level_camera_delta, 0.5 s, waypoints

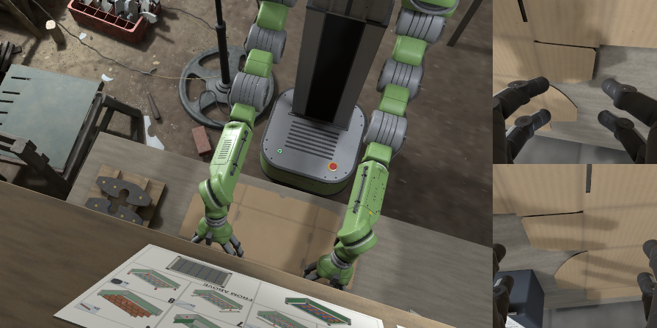R -112 1339 272, -7 90 -44, 95 -7 -31, 126, tips 18 -75 146, 18 74 147, -18 74 147, -18 -74 147. L 182 1339 173, -27 89 -38, 94 15 -32, 50, tips 18 33 147, 18 -33 147, -18 -33 147, -18 33 147. Base. Camera 1400, -1 92 38, 100 2 0

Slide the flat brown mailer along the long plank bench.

R501501499500500500500t500500500i500500500m500500500r500500500 L500502498501500499501i500499500m500499500r500501500 B500500500
